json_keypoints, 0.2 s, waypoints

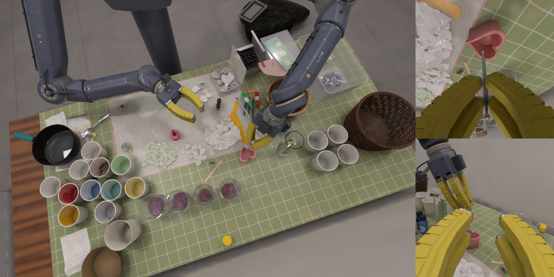R 488 186 223, 65 76 -1, 76 -65 0, 31. L 588 383 148, 31 -32 -89, 71 71 -1, 2. Camera 795 225 931, -29 -1 -96, 5 100 -3
{"right": {"points": [410.8, 94.7, 224.3, 468.8, 202.7, 223.4, 507.7, 169.9, 223.6]}, "left": {"points": [550.5, 421.7, 255.0, 596.1, 390.9, 147.8, 580.3, 375.1, 147.9]}}

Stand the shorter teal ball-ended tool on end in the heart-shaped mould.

{"right": {"points": [411.0, 94.4, 224.2, 469.3, 202.3, 223.4, 507.5, 170.0, 223.7]}, "left": {"points": [552.7, 418.7, 236.8, 598.3, 387.3, 129.8, 584.0, 373.0, 129.9]}}
